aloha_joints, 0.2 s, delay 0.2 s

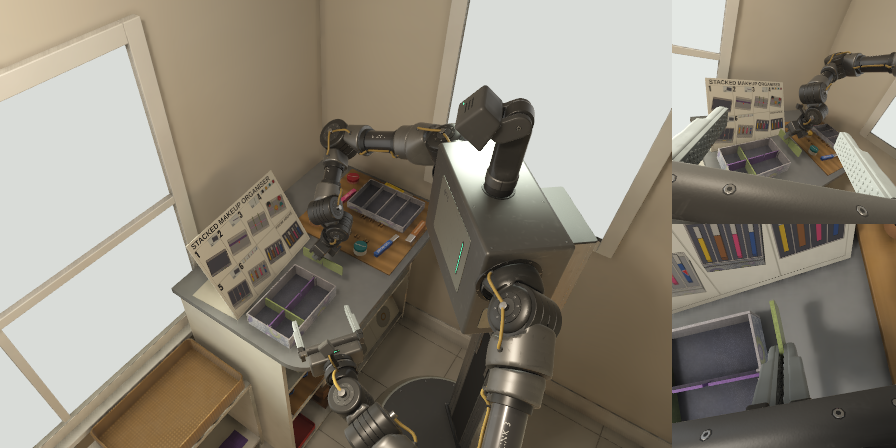R joints 64 46 -106 115 -76 -55 24, 415 -368 101, 33 -28 -90, -65 -76 0, 3. L joints 39 59 -51 128 -20 14 -111, 435 114 425, 19 -98 -7, -98 -19 8, 110. Torso joints 903. Base. Camera 479 778 1381, -8 -71 -70, -99 11 0
[0.680, 1.027, -0.899, 2.232, -0.346, 0.242, -1.929, 1.00, 1.117, 0.805, -1.855, 2.014, -1.324, -0.962, 0.415, 0.03, 0.903, 0.000, 0.000, 0.000]

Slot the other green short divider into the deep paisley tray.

[0.681, 1.026, -0.898, 2.233, -0.346, 0.241, -1.928, 1.00, 1.284, 0.518, -2.038, 1.813, -1.252, -0.790, 0.511, 0.00, 0.903, 0.000, 0.000, 0.000]
